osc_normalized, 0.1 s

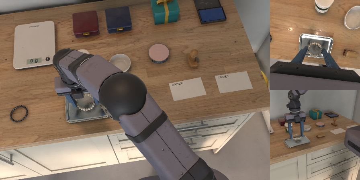R 471 282 51, 0 0 -100, 0 -100 0, 69. Camera 40 133 981, 43 -3 -90, -15 -99 -4

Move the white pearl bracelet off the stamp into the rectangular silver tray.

[0.002, -0.002, -0.041, 0.000, 0.000, 0.000, -0.01]
